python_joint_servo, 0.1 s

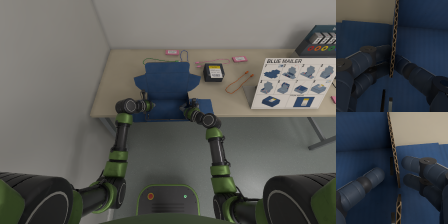R joints -3 -5 104 53 -55 54, 608 -122 842, 83 5 -55, 5 -100 -2, 20, tips 0 -17 143, 12 19 145, -12 20 145. L joints -4 3 104 39 -71 80, 611 123 840, 61 2 -79, 2 -100 -1, 0, tips 0 7 144, 12 -7 145, -12 -7 147. Torso joints 585. Base. Head 0 58. Camera 98 0 1577, 53 0 -85, 0 -100 0
right.servo_j([-0.048, -0.095, 1.812, 0.919, -0.962, 0.946])
right.gripper.move(0.020)
right.move_thumb(0.000, -0.017, 0.143)
right.move_index(0.012, 0.019, 0.145)
right.move_middle(-0.012, 0.020, 0.145)
left.servo_j([-0.077, 0.052, 1.811, 0.675, -1.241, 1.402])
left.gripper.move(0.000)
left.move_thumb(0.000, 0.007, 0.144)
left.move_index(0.012, -0.007, 0.145)
left.move_middle(-0.012, -0.007, 0.147)
torso.move(0.585)
base.move(0.000, 0.000, 0.000)
head.move(0.000, 1.013)

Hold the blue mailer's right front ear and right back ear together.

right.servo_j([-0.048, -0.046, 1.734, 0.941, -0.940, 0.909])
right.move_thumb(0.000, -0.017, 0.145)
right.move_index(0.012, 0.017, 0.146)
right.move_middle(-0.012, 0.018, 0.146)
left.servo_j([-0.075, 0.057, 1.793, 0.675, -1.247, 1.406])
left.move_thumb(0.000, -0.020, 0.128)
left.move_index(0.012, 0.013, 0.136)
left.move_middle(-0.012, 0.020, 0.130)
torso.move(0.584)
